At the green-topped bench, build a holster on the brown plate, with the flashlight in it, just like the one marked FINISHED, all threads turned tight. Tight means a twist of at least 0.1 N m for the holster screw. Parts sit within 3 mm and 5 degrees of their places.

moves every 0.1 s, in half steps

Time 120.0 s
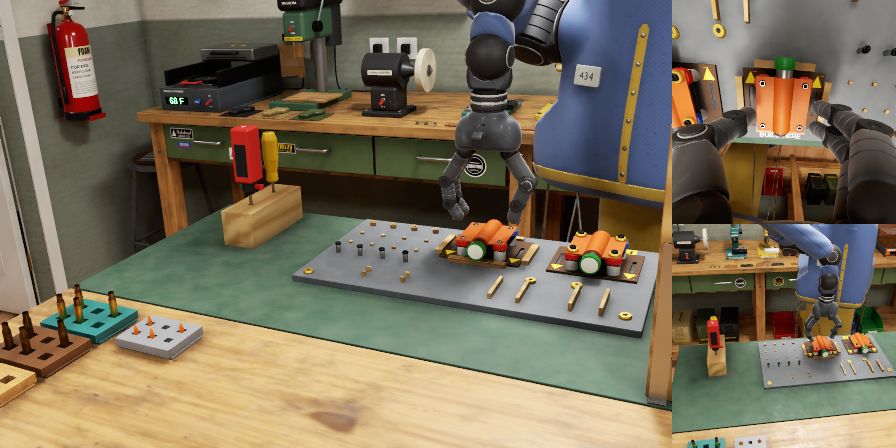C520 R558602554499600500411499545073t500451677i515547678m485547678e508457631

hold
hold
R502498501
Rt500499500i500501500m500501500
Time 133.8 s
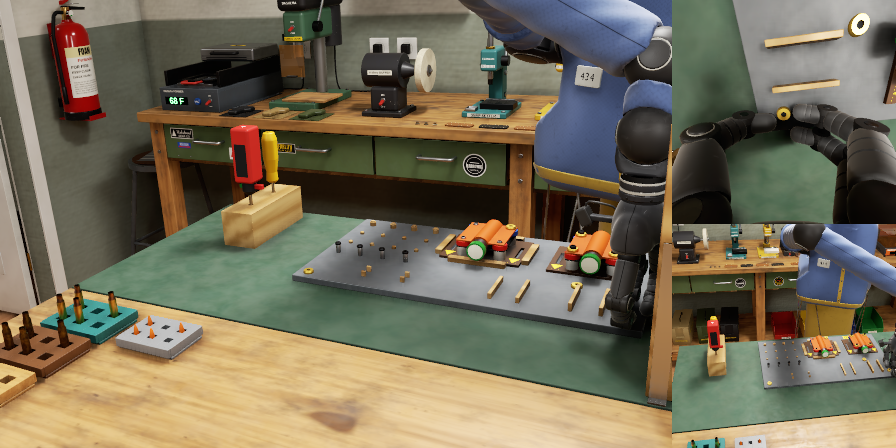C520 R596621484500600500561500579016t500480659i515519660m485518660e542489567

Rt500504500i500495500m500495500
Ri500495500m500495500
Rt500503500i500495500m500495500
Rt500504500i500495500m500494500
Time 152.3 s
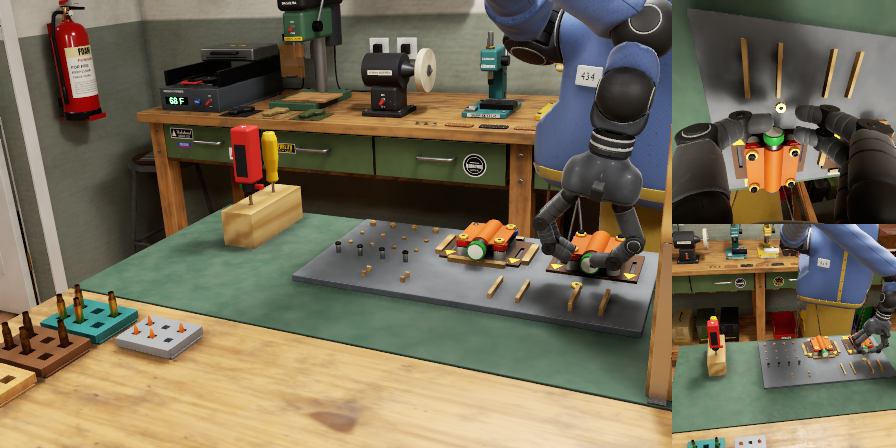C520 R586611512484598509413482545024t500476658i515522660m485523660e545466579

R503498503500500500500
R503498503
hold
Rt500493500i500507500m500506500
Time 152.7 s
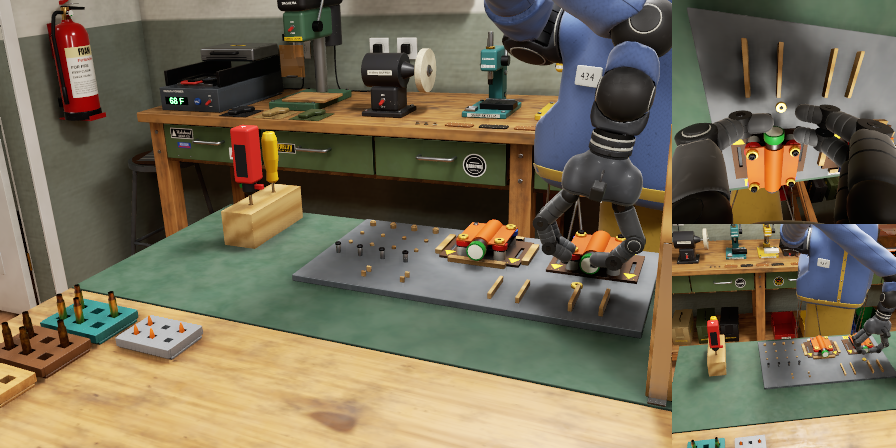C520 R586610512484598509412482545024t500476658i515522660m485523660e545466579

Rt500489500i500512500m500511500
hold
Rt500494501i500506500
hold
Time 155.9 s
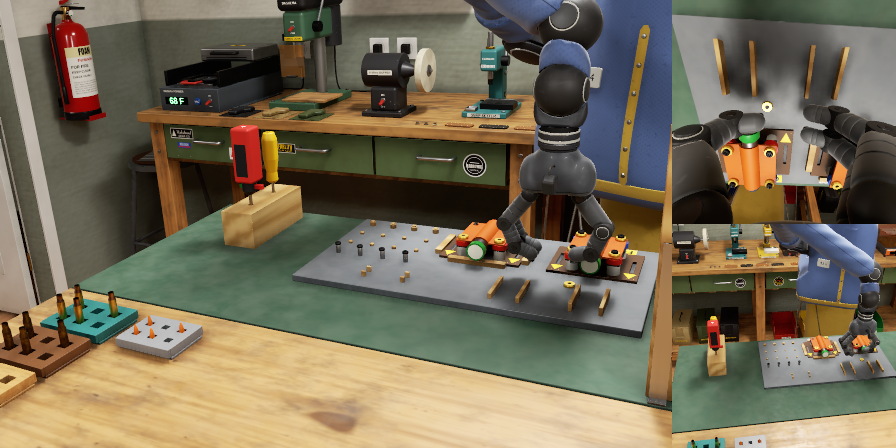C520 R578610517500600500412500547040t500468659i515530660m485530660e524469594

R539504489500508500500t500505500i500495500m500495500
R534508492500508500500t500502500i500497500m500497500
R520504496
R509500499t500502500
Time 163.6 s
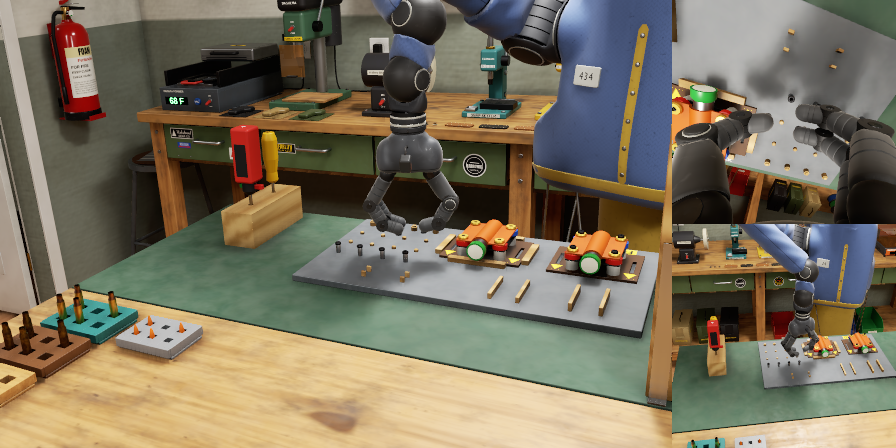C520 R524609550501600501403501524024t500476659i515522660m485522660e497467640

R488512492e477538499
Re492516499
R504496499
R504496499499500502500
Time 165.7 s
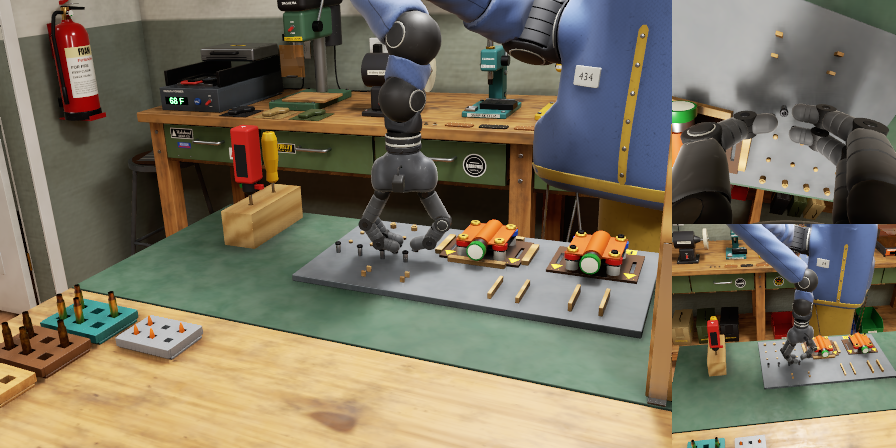C520 R522616548500600501403500526012t500482658i515517660m485516660e494474638

Rt500504500i500495500m500495500
Ri500495500m500495500
Rt500503500i500495500m500495500
Rt500504500i500495500m500495500
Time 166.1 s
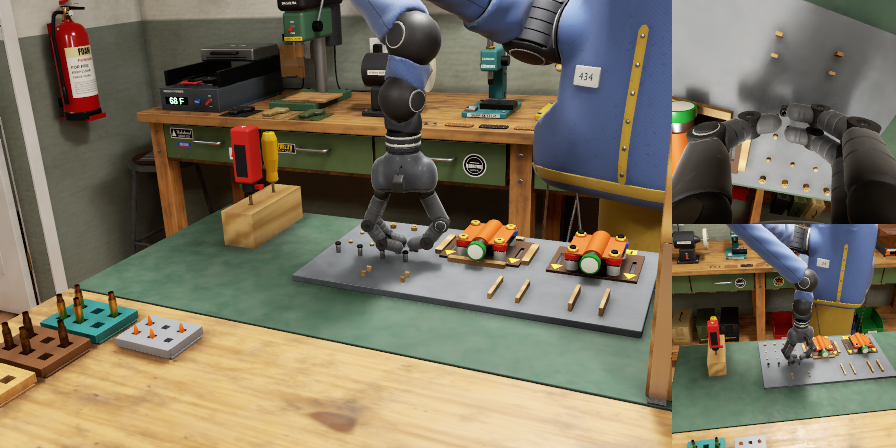C520 R522616548500600501403500526003t500486659i515512660m485510660e494474638

Rt500499500i500500501m500499500
Rt500501499i500499499m500500499
Rt500501498i500498498m500500499
Rt500503498i500497498m500498499
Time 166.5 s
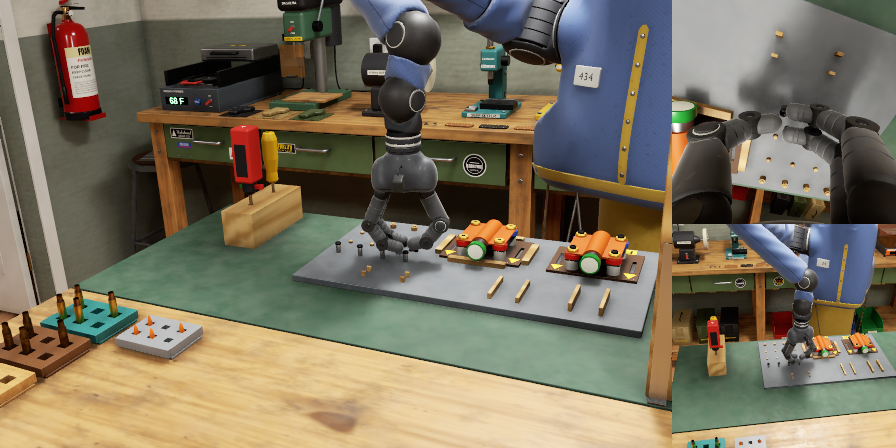C520 R522616548500600501403500526002t500486658i515512660m485509659e494474638

R503492499t500503499
R504486499
R504480499
R504474501
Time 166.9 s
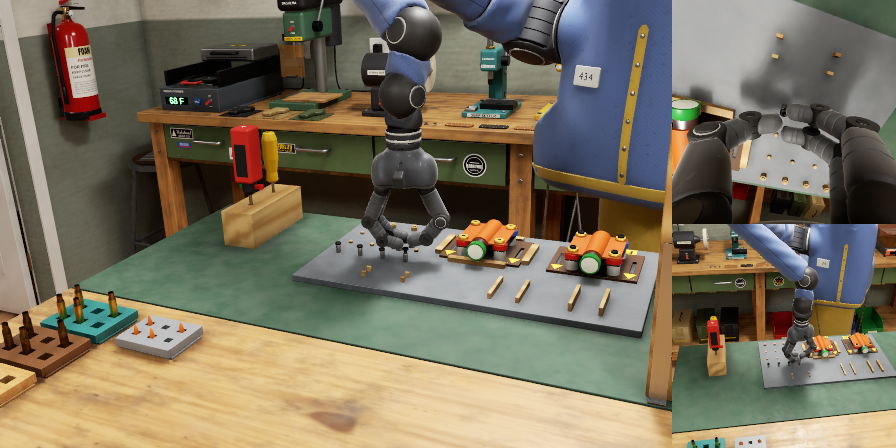C520 R522614548500600501403500526000t500486659i515512661m485507659e494473638

R512466502
R525462502
R555468505
R584478508e516482484
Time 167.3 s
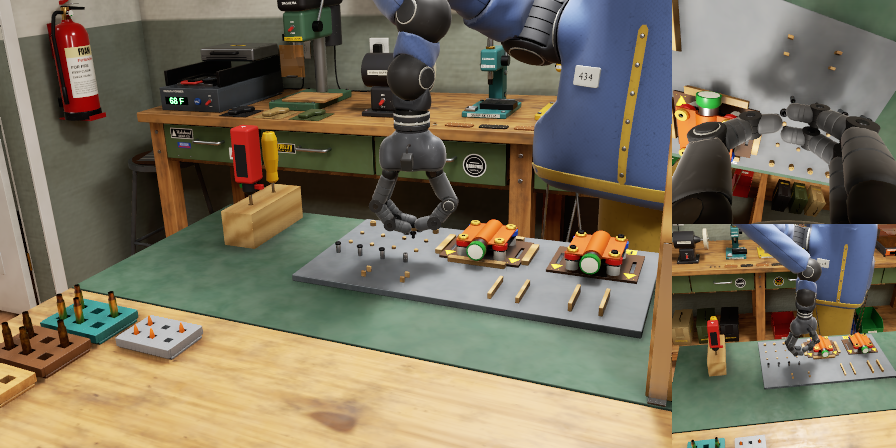C520 R528607549500600500403500526000t500487659i515512661m485507659e496469639

R594488509500500500500e516488478
R586496506e510496476
R563502505e507502479
R539506504e500506487
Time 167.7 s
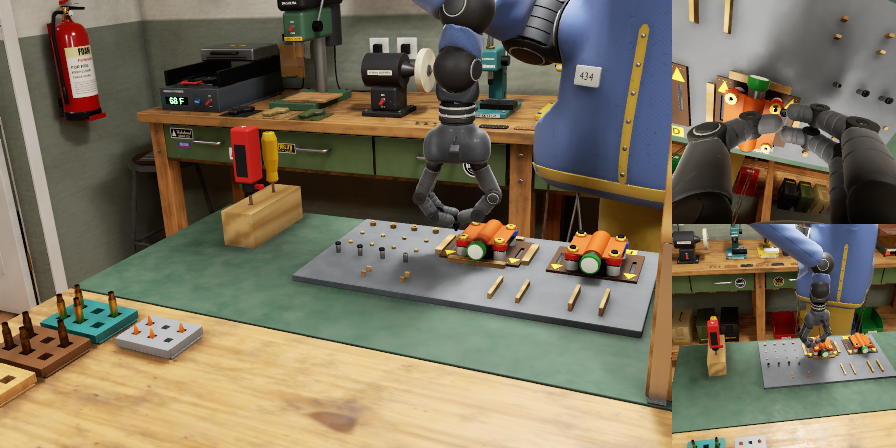C520 R546606551499600500403499526000t500487659i515512661m485507659e500466634

R520504502e495508496
Re496506501
hold
hold
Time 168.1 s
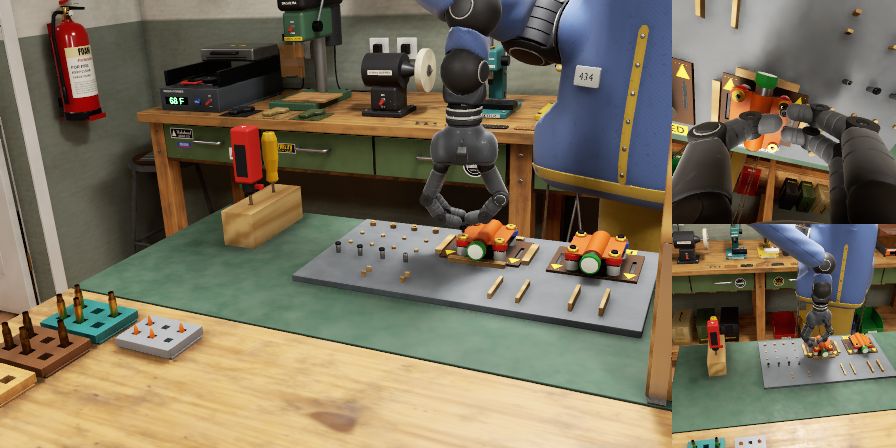C520 R548607551500600500403500526000t500487659i515512661m485507659e500467633

R503502499498502499500
R503506497
R503506499
R503504499
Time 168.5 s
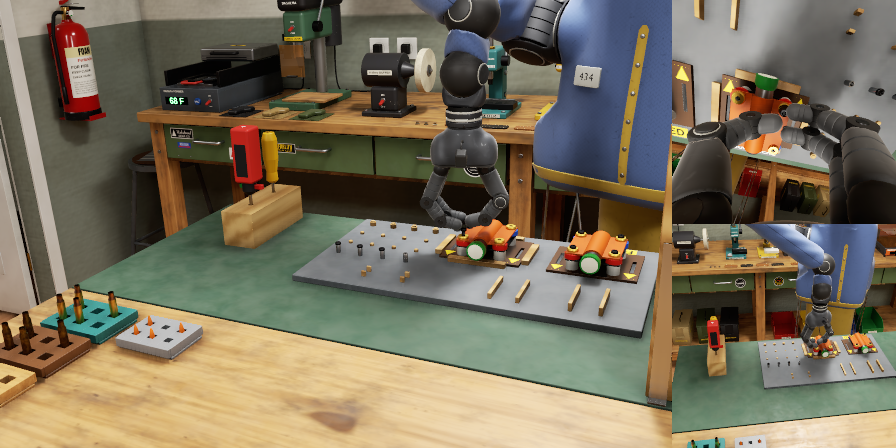C520 R548608551500600500404500527000t500487659i515512661m485507659e500468633

hold
R500498500
R500498500
R503498497
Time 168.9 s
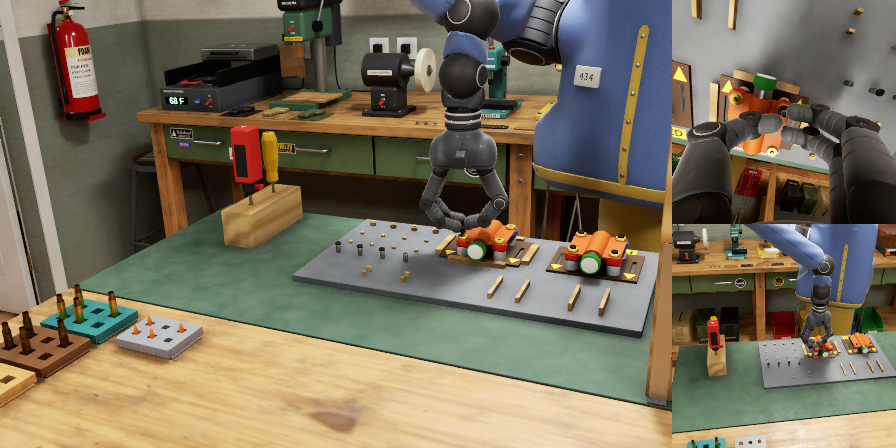C520 R548609551500600500404500527000t500487659i515512661m485507659e499468633

hold
R507498498
hold
R506498502
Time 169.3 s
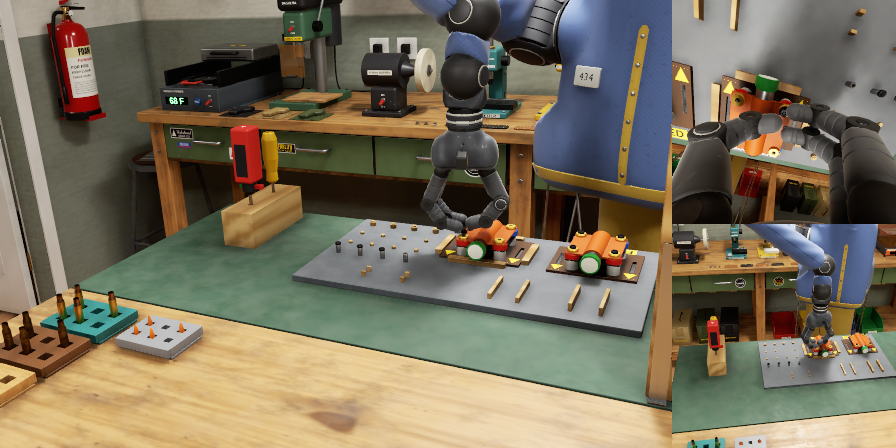C520 R548609550500600500404500527000t500487659i515512661m485507659e500468632

R505498504
R503498503
R499498502
hold
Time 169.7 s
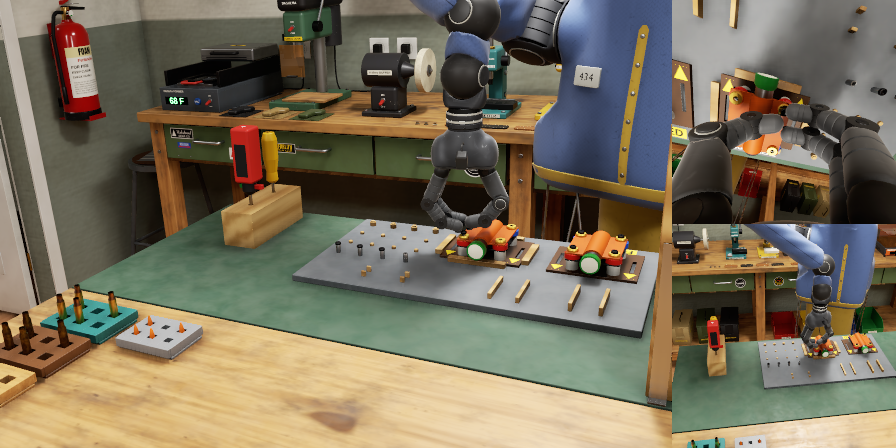C520 R548609551500600500404500527000t500488658i515510660m485507659e499468633

hold
R503500499i500499500
Ri500499500
R503500499
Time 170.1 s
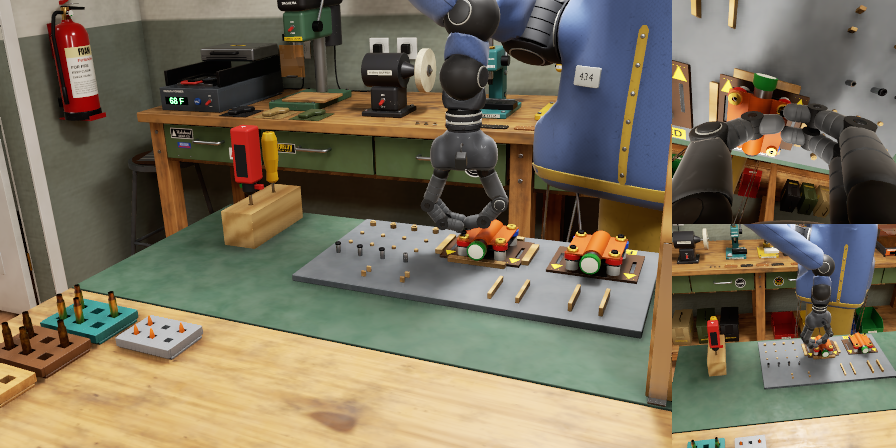C520 R548609551500600500404500527000t500489657i515508659m485507659e499469632

Rt500501500i500499500
Rm500499500
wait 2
Rt500498501i500503501m500503501
Rt500493501i500508501m500509501
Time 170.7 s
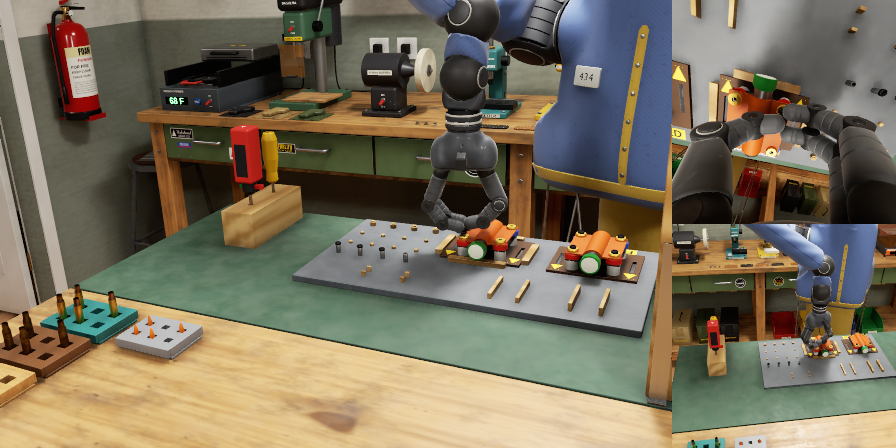C520 R548609551500600500404500527000t500489658i515509659m485507659e499469632

Rt500490501i500511501m500512501
Rm500510501
Rt500495500
Rm500503500
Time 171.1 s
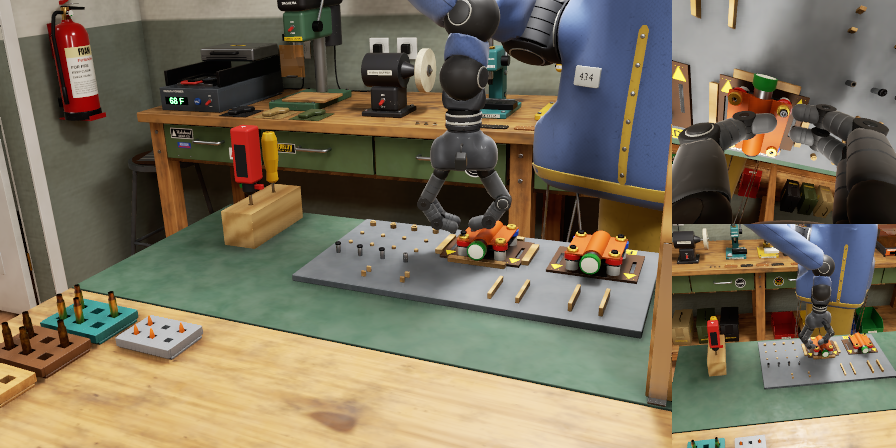C520 R548609551500600500404500527017t500479658i515519660m485519660e499469632

Ri500501500
R502496501
R502488501
R504478499
R504474499
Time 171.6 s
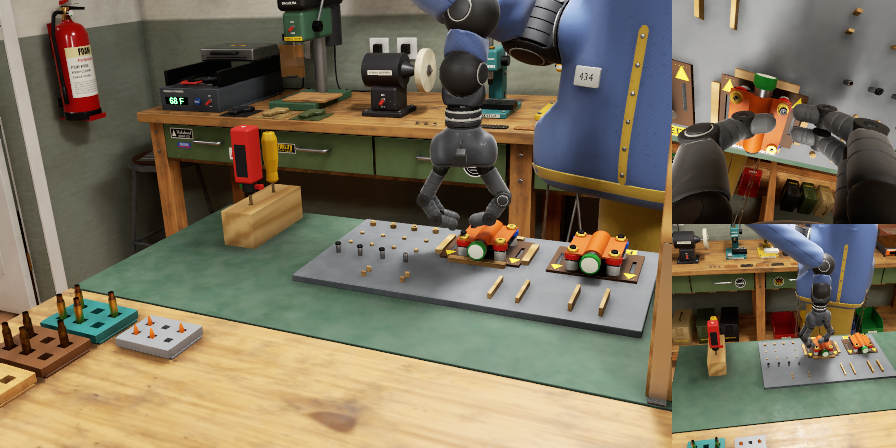C520 R548607551500600499404500527018t500479658i515519660m485519660e500467633

R502474501
R502484501
hold
R503498499
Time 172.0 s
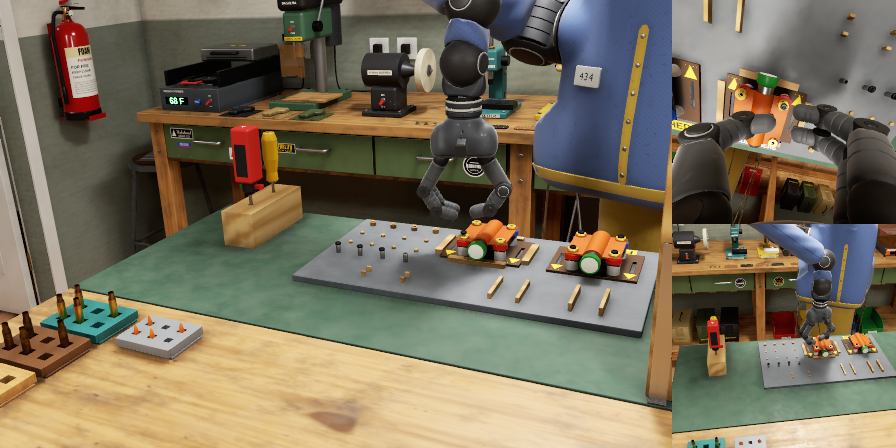C520 R548604551500600499404500527018t500479658i515519660m485519660e500466635

hold
R500498500
R482500503e495500509
R463502503
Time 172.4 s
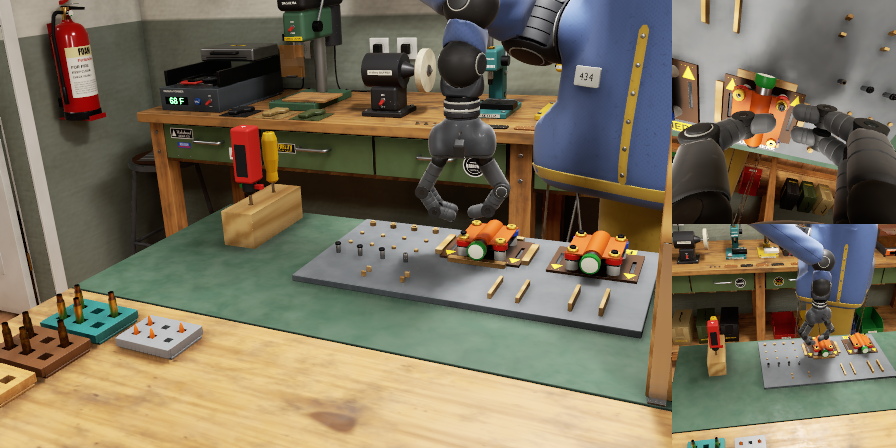C520 R546604551500600500404500527018t500479658i515519660m485519660e500465635

R442506505
R425510505
R414512506502500501500
R414512506
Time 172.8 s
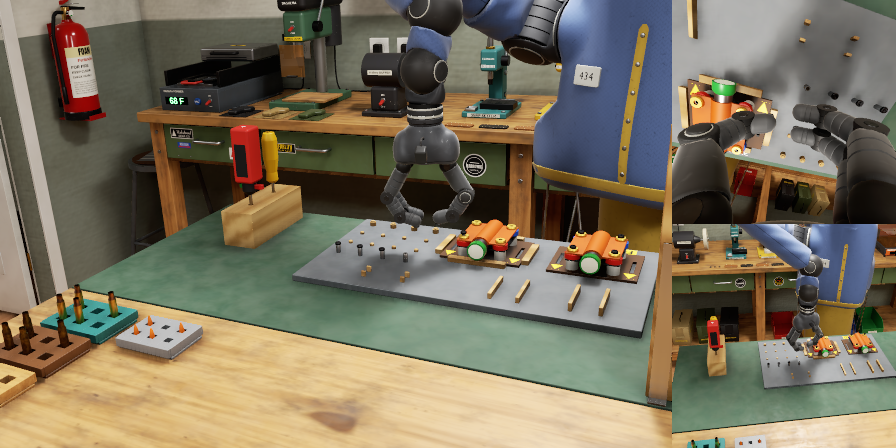C520 R530606552501600500404501527018t500479658i515519660m485519660e495468642

R423512505e486514525
R436512505e488512517
R453510504e488514511
R470510503e489514507
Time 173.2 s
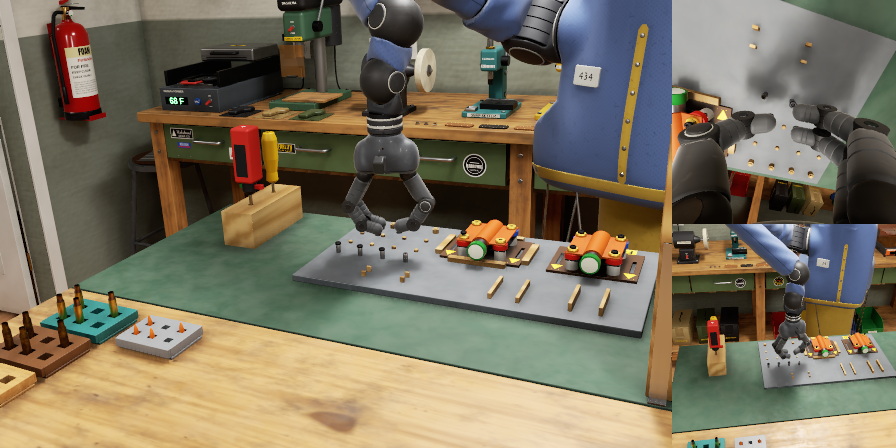C520 R516609553501600501404501527018t500479658i515519660m485519660e493471647

R487506500e496510501
hold
hold
hold
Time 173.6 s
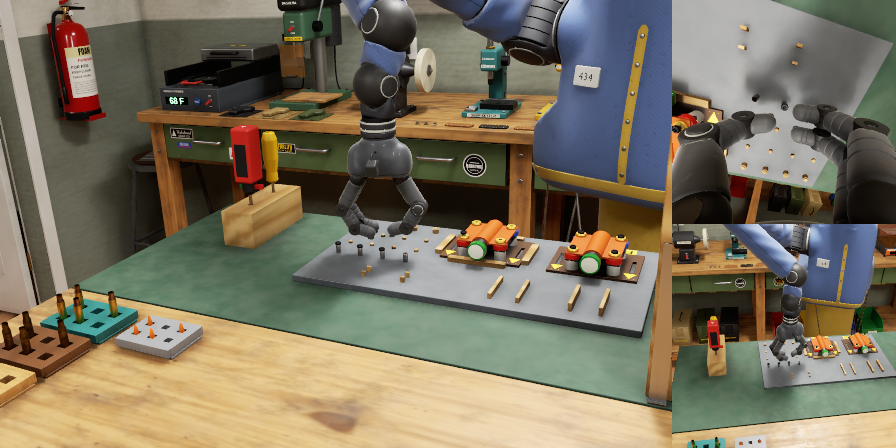C520 R513611553500600501404500527018t500479658i515519660m485519660e492472647

R502510501
R502524501500498500500e480538498
R502524501e474546502
R502518501e480538502
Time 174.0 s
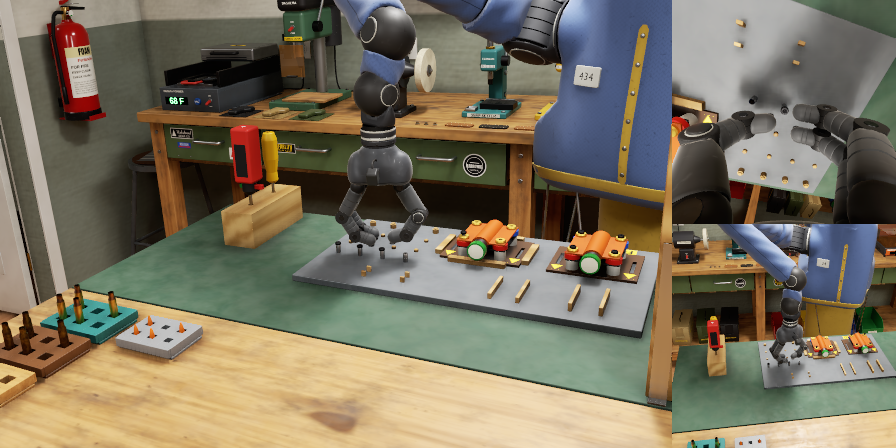C520 R513615553501600501403500526018t500479658i515519660m485519660e489477647

Re489522501
hold
R504496499
hold
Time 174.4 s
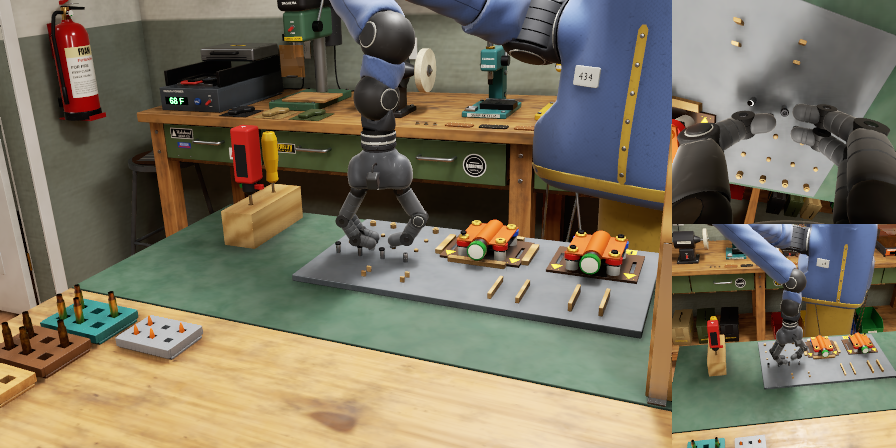C520 R513616553500600500403500526018t500479658i515519660m485519660e488479647

Rt500505500i500496500m500496500
Ri500495500m500495500
Rt500505500i500495500m500495500
Rt500504500i500495500m500495500
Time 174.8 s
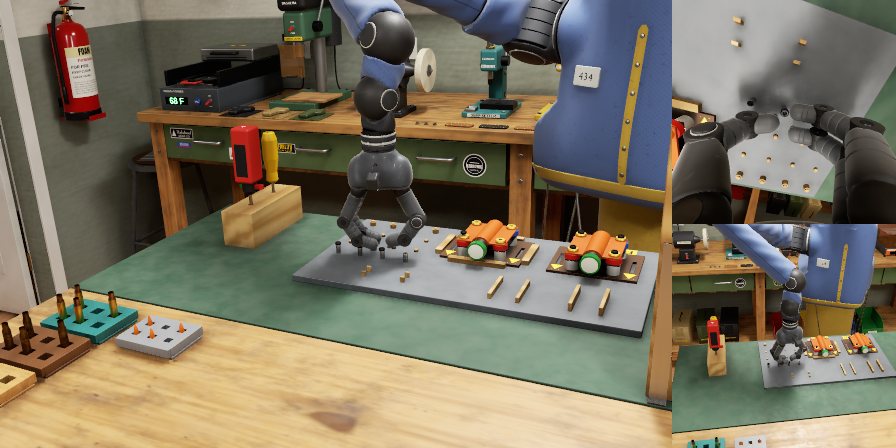C520 R513616553500600500403500526009t500484658i515515660m485515660e488479647

Ri500495500m500495500
Rt500503500i500495500m500495500
Rt500504500i500495500m500495500
Rt500504500i500499500m500496500
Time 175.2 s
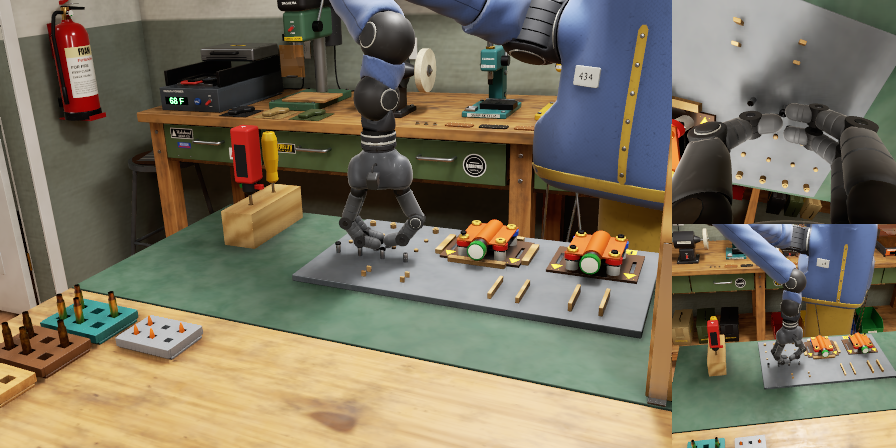C520 R513616553500600500403500526000t500487658i515510661m485510660e488479647

Rt500504500i500500499m500497500
R504492501t500499500i500498499m500500499
R504486501t500499499i500497498m500500499
R503480499t500500499i500496499m500499499
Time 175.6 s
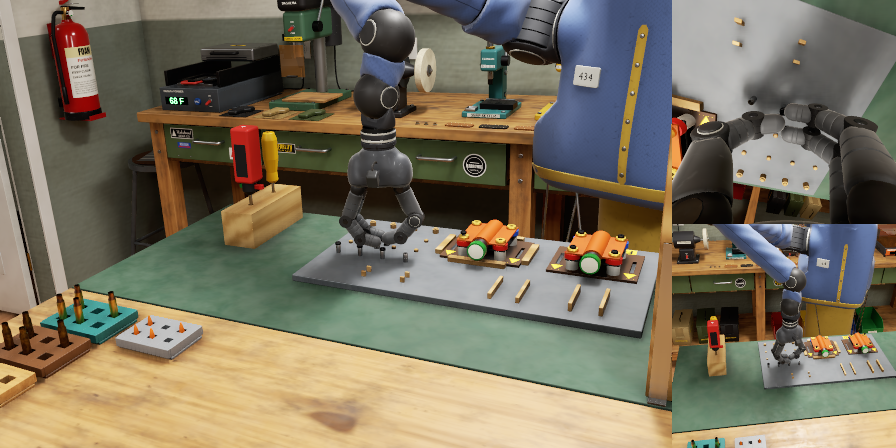C520 R513615554500600500403500526000t500489658i515509660m485508659e488479647

R504474499
R511466497i500498500
R525460495t500501500m500499500
R556466489
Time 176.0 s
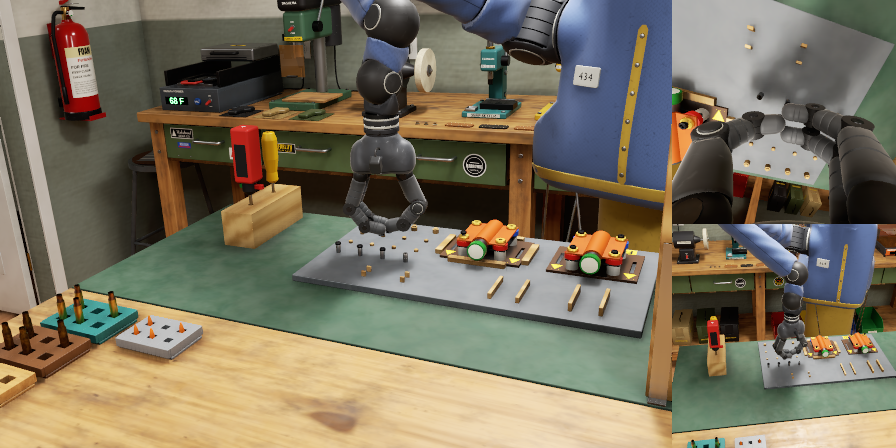C520 R515608553500600500403500526000t500490658i515506659m485506659e490475648

R588476482
R605490479t500501500i500499500m500499500e521488448
R608496478500502500500e525490441
R607498480
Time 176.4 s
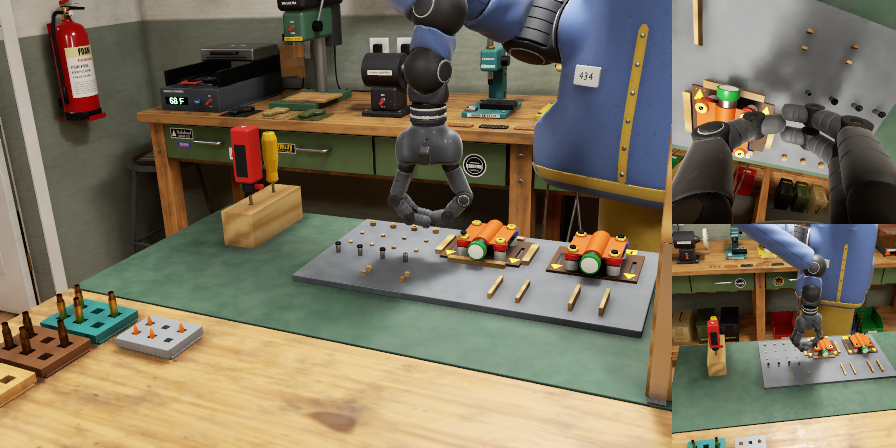C520 R536605549500600500404499527000t500491658i515506659m485506659e495471638

R607498480m500499500
R601498480
R589500484
R564504489
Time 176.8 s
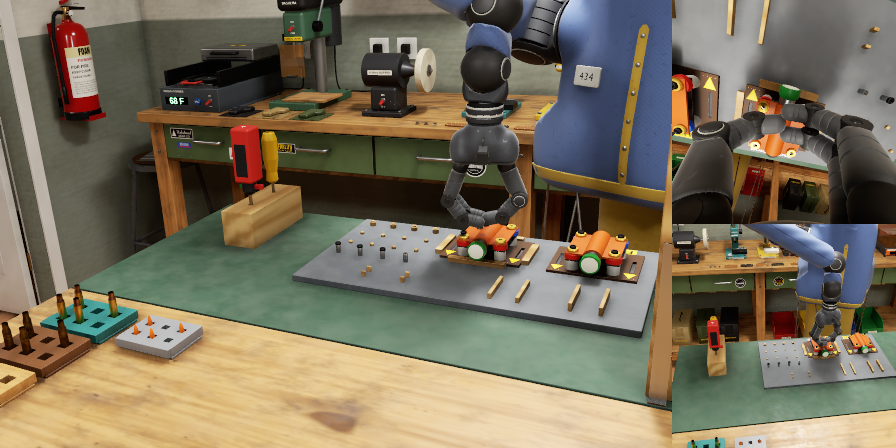C520 R557606545499600500404499527000t500491658i515506660m485506659e501471624

R540506492e510504474
R520506496
hold
R502498501
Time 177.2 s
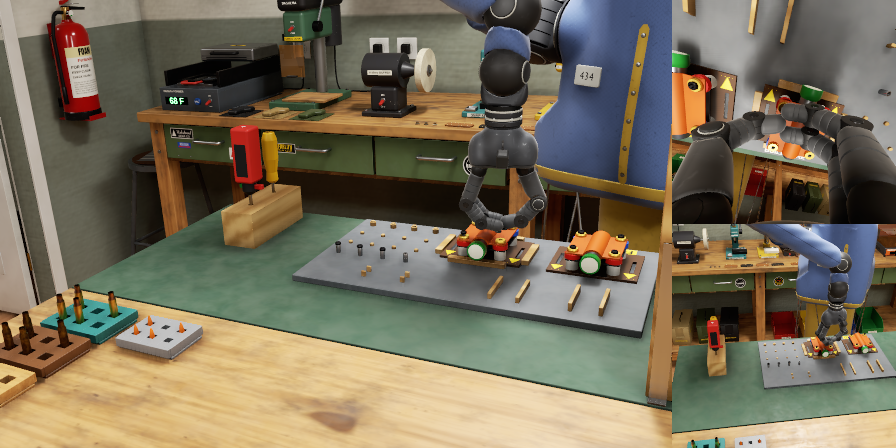C520 R562607544500600500404500527000t500491658i515506660m485506659e503471620

hold
R500498500
R482498503t500498500i500502500m500503500
R460498508t500493501i500509501m500509501
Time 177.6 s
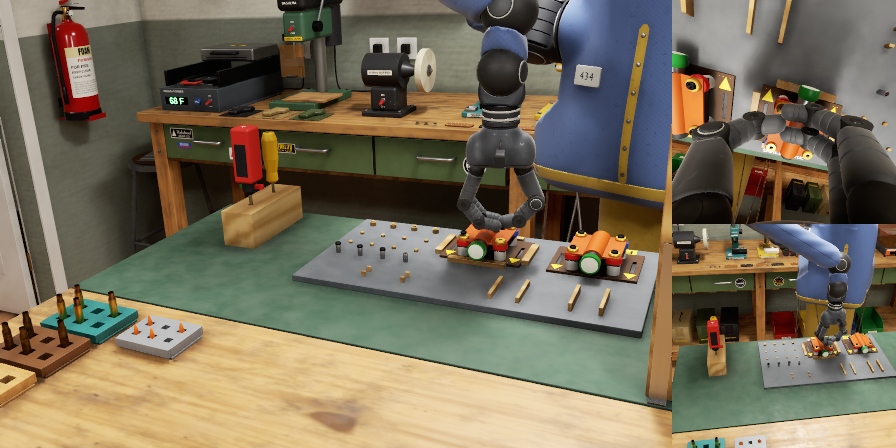C520 R561607544500600500404500527000t500490658i515506660m485506659e502471621

R434498515t500489501i500513501m500513501
R417496518
R406496518
R404498518m500503500e474504561
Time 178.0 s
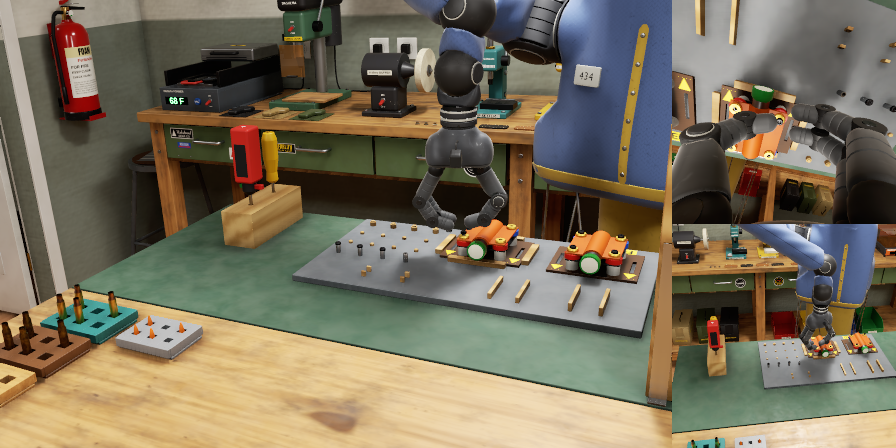C520 R543607548501600500404501527016t500480659i515518661m485518660e496473634

R403498520e477504558
R406496518e479508554
R412500518e481510546
R424508516e482512536
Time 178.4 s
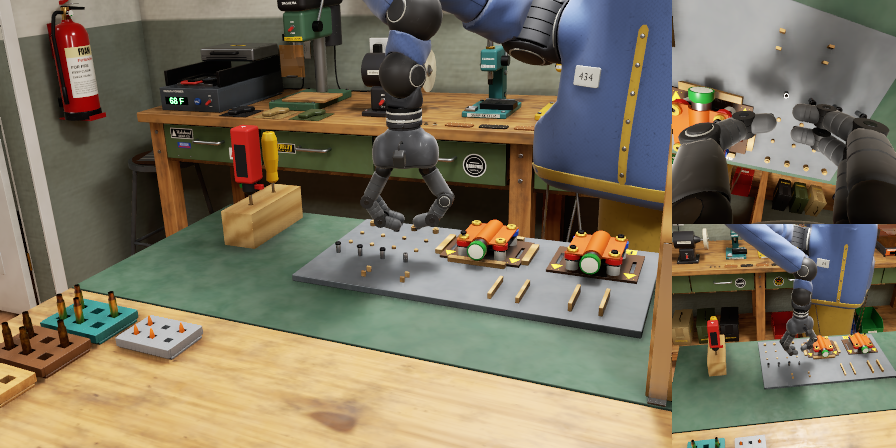C520 R521607552501600500404501527017t500479659i515519661m485519660e491474646

R446514510
R471518505
R489510501
hold
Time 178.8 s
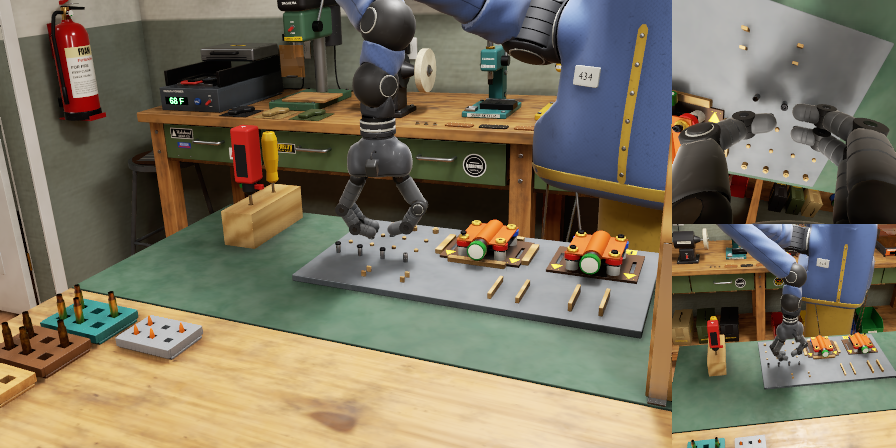C520 R513611553501600500404501527018t500479659i515519661m485519660e489476649

R504498501
hold
R502500501
R504510501
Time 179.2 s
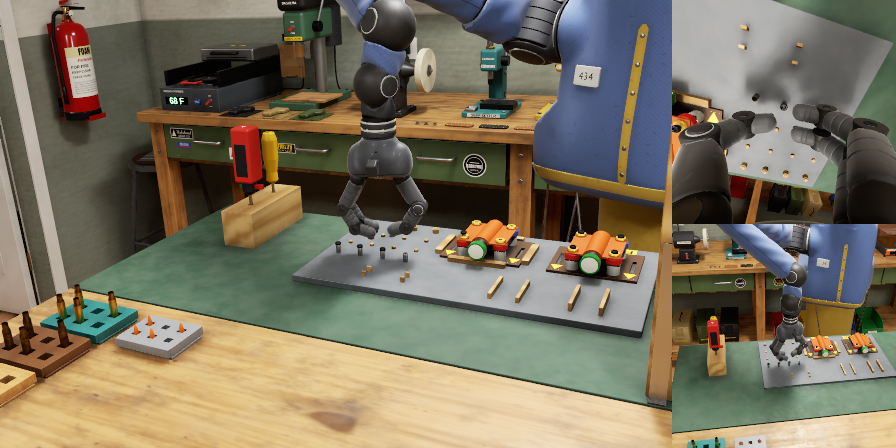C520 R513611553500600500404500527018t500479659i515519661m485519660e489477649

R504522501
R504524499
R504518499
hold
